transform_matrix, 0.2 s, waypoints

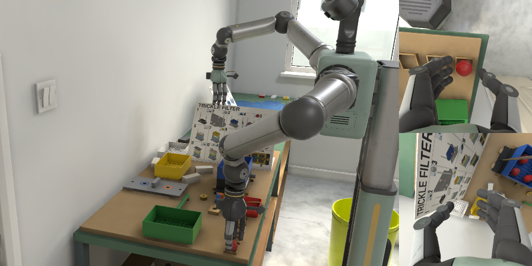R 574 -339 330, -1 -1 -100, -45 89 0, 44, tips 0 -32 145, 23 30 147, 0 30 147, -23 30 147. L 333 404 58, -1 1 -100, 0 100 1, 48, tips 0 33 145, 23 -33 147, 0 -33 146, -23 -33 146. Base. Camera 151 1503 739, 25 -92 -29, -96 -28 4
right matrix: -0.894 -0.447 -0.010 0.574 -0.447 0.894 -0.007 -0.339 0.012 -0.002 -1.000 0.330; gripper: 0.044; thumb: 0.000 -0.032 0.145; index: 0.023 0.030 0.147; middle: 0.000 0.030 0.147; ring: -0.023 0.030 0.147
left matrix: -1.000 0.001 -0.012 0.333 0.001 1.000 0.008 0.404 0.012 0.008 -1.000 0.058; gripper: 0.048; thumb: 0.000 0.033 0.145; index: 0.023 -0.033 0.147; middle: 0.000 -0.033 0.146; ring: -0.023 -0.033 0.146
base: 0.000 0.000 0.000

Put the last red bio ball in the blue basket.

right matrix: -0.894 -0.447 -0.010 0.574 -0.447 0.894 -0.006 -0.339 0.012 -0.001 -1.000 0.330; thumb: 0.000 -0.031 0.145
left matrix: -1.000 0.001 -0.009 0.333 0.001 1.000 0.007 0.404 0.009 0.007 -1.000 0.046; gripper: 0.050; thumb: 0.000 0.034 0.145
